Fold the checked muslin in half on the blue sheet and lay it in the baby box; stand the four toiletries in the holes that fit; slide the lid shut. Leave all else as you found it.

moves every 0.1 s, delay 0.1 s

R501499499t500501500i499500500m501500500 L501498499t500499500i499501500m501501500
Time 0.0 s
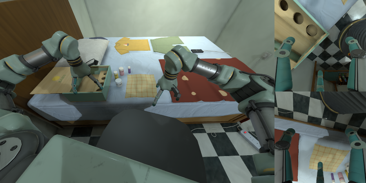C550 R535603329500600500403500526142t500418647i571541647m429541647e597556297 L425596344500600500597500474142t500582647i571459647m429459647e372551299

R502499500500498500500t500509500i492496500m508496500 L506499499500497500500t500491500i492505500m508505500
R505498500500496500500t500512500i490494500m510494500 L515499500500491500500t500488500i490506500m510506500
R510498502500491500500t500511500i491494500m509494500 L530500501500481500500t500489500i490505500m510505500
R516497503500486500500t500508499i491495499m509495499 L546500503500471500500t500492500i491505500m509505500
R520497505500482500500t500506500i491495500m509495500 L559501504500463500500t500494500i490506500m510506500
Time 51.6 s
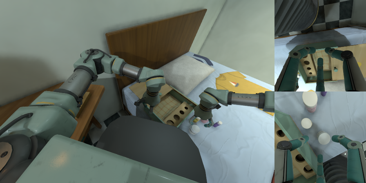C550 R598645306519598489471494404072t500456647i538522647m462522646e626546271 L515620319501600501413500550031t500523647i520488647m480489647e449553338

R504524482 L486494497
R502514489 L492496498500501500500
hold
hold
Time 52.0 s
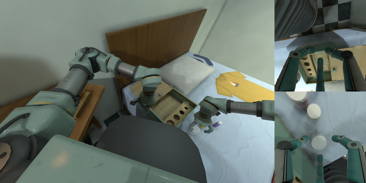C550 R600653301519597488471494404072t500456647i538522647m462522646e627552268 L511619319500600500414500552031t500523647i520488647m480489647e445551338

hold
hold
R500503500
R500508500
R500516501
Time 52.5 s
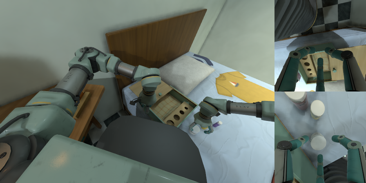C550 R600653300519597488471494404072t500456647i538522647m462522646e628552268 L511619319500600500414500552031t500523647i520488647m480489647e444551338

R499521501
R499521500
R499518500
R500511499500500499500
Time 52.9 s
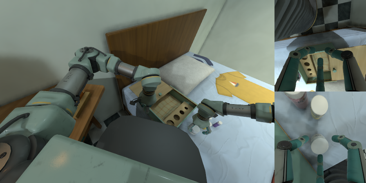C550 R600659301519597488471494404072t500456647i538522647m462522646e626556269 L511619319500600500414500552031t500523647i520488647m480489647e444551338

hold
hold
hold
hold
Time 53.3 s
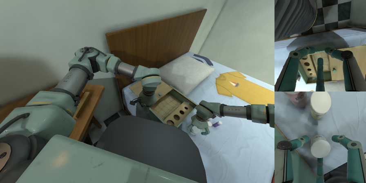C550 R600662301520597488471494404072t500456647i538522647m462522646e626559269 L511619319500600500414500552031t500523647i520488647m480489647e444551338

Rt500505500i496497500m504498500
hold
Rt500505500i495497500m504498500
Rt500505500i495498500m504498500
Rt500505500i495498500m504498500
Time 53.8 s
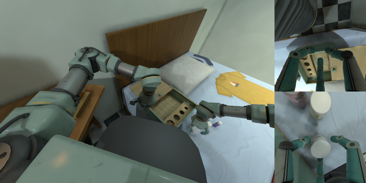C550 R600662301520597488471494404063t500461647i535520647m465520647e626559269 L511619319500600500414500552031t500523647i520488647m480489647e444551338

Rt500505500i495497500m504498500
Rt500505500i495497500m499500500
Rt500505500i495497500m499500500
Rt500501500i495497500
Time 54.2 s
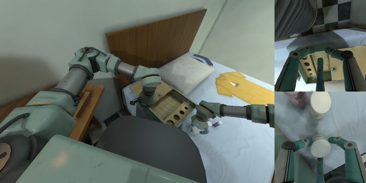C550 R600662301520597488471494404053t500466647i529517647m468519647e626559269 L511619319500600500414500552031t500523647i520488647m480489647e444551338

Rt500501500i499499500m501499500
Rt500506498i493495497m508496498
Rt500512496i487492494m514492496
Rt500515495i483490492m518490494
hold
